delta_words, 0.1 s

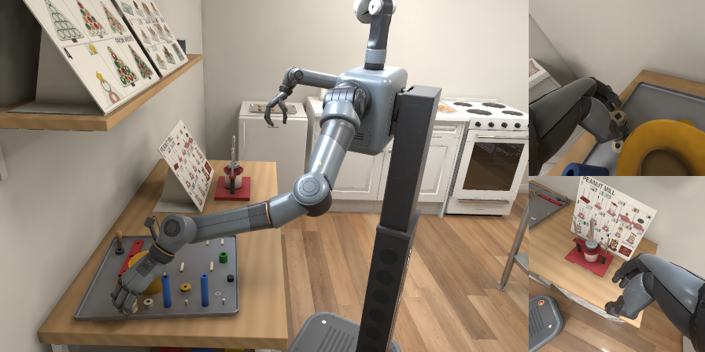R 78 467 1708, 21 94 -27, -98 21 -4, 40, tips 17 18 124, 26 75 125, 6 75 124, -15 75 121. L -323 685 775, -29 94 17, 51 0 86, 41, tips 17 -18 124, 26 -76 124, 6 -76 125, -15 -77 121. Base. Camera 739, 1 40 92, 100 -3 0

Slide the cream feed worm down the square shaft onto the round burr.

R right 0 close 1t500500500i500500500m500500500r500500500 L down 6 tipaway 0 close 1t500500500i500501500m500500500r500500500 B500500500
